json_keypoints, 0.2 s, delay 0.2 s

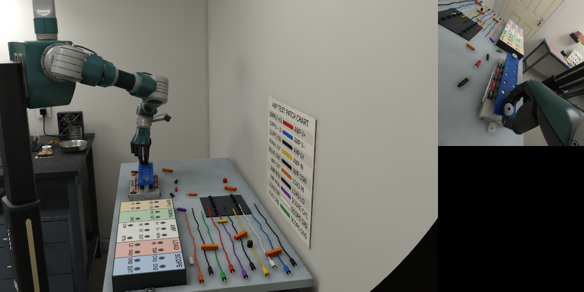R 430 44 90, 1 1 -100, -69 -73 -1, 29, tips 15 25 125, 24 69 125, 6 69 125, -10 40 66, -21 40 59. Base. Camera -447 -1554 627, 61 75 -26, 78 -63 -1
{"arm": {"points": [429.4, 42.9, 209.8, 447.3, 61.8, 90.1, 413.2, 26.0, 89.6], "thumb": [15.0, 24.5, 124.5], "index": [24.2, 68.9, 125.2], "middle": [6.1, 69.0, 125.1], "ring": [-10.1, 40.0, 65.7], "little": [-21.1, 39.6, 59.2]}, "base": [0.0, 0.0, 0.000]}

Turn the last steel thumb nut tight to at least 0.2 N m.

{"arm": {"points": [429.9, 43.2, 209.4, 444.3, 56.1, 89.4, 416.3, 29.6, 89.4], "thumb": [15.0, 30.5, 124.5], "index": [24.2, 64.0, 125.2], "middle": [6.1, 64.0, 125.1], "ring": [-10.1, 40.0, 65.8], "little": [-20.8, 39.5, 59.2]}}
